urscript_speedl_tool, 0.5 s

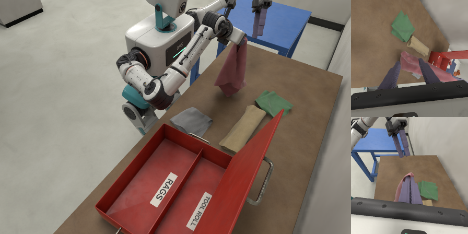R 278 556 891, 58 61 54, 68 1 -73, 2. L 404 627 1064, -11 74 -66, 3 -67 -75, 58. Base. Camera 904, 0 76 65, 100 -1 0

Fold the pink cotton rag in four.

speedl(in_tool([0.024, -0.014, -0.042, -0.14, -0.09, 0.10]), a=5) # right
rq_move(255) # right
speedl(in_tool([0.030, -0.046, 0.058, -0.06, -0.37, -0.59]), a=5) # left
rq_move(134) # left
set_base([0.000, 0.000, 0.000])
